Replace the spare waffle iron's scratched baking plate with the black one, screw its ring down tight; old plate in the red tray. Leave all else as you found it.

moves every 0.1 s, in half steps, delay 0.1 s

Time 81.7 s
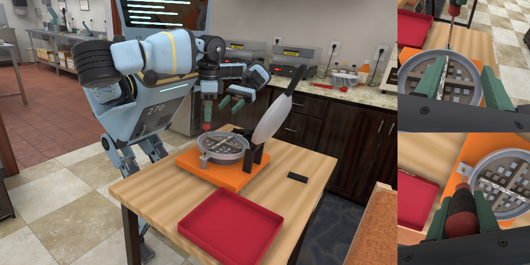C525 R511574432502600499521500598029e440527400 L531579469441539430423500564050e579559583

R498500499503618499500
R501500498500618500500e494468517
R501500498500618500500
R500498500502618501500
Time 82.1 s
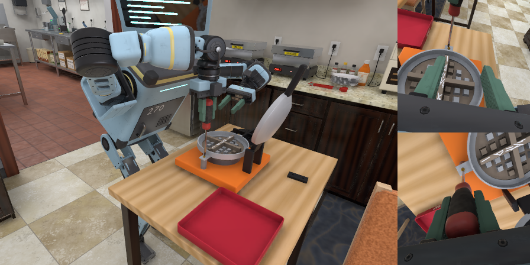C525 R511574432501600498589500545029e438521403 L531579469441539430423500564050e579560583

R498498499502618501500e495472518
R498500499500618500500
R500500500500610500500e495472519
R500500500500568500500
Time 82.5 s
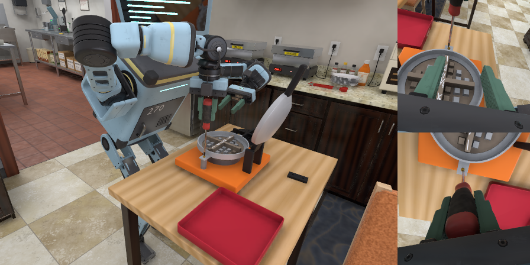C525 R510574432499600497595500470029e438516406 L531579469441539430423500564050e579560583

R500498500500524500500
R498500499500504500500
hold
hold
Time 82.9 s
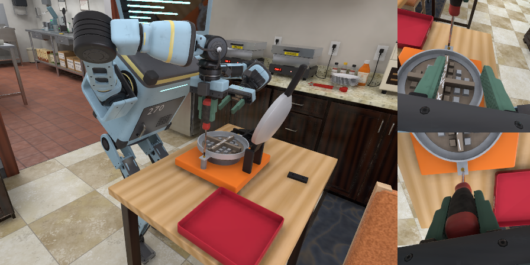C525 R510574432499600498587500451029e438514408 L531579469441539430423500564050e579560583

R499500502
R499504502503500499500e501510492
Re501518487
R500506500
R500508500e504516489
